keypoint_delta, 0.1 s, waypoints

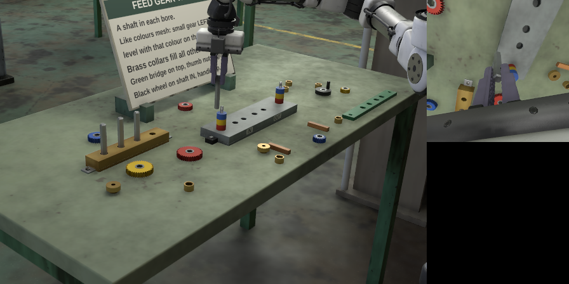R 29 454 1386, -1 100 0, 99 1 -17, 11. Base. Camera 1411, 2 41 91, 100 -4 0

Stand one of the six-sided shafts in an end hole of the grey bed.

R545500532512499496490499500 B499500500
